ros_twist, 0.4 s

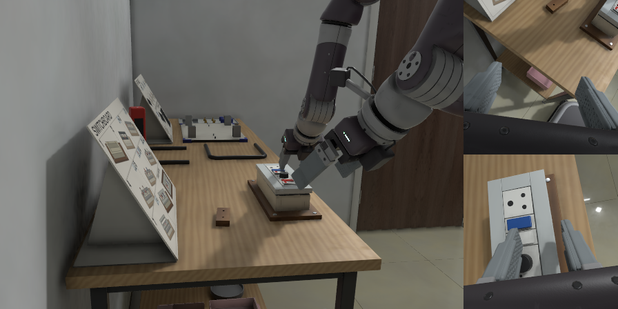R 370 -384 101, 4 -64 -76, -100 -3 -2, 50. L 446 48 208, 34 -60 -72, -87 -50 1, 94. Base. Camera 678 658 398, -13 -96 -25, -99 13 2

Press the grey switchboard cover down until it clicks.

right_twist: {linear: {x: 0.067, y: 0.001, z: -0.012}, angular: {x: 0.00, y: 0.00, z: 0.00}}
right_gripper: {position: 0.058}
left_twist: {linear: {x: 0.001, y: 0.000, z: 0.000}, angular: {x: 0.00, y: 0.00, z: 0.00}}
left_gripper: {position: 0.094}
cmd_vel: {linear: {x: 0.000, y: 0.000}, angular: {z: 0.000}}
